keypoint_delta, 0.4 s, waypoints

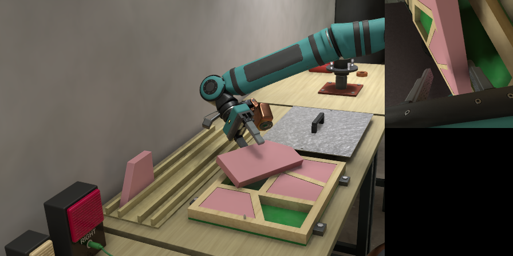R 142 559 1275, 43 57 -70, -30 82 49, 63. Base. Camera 646, -2 36 93, 100 6 0

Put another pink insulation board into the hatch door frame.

R500499499513470482487534522 B500500500
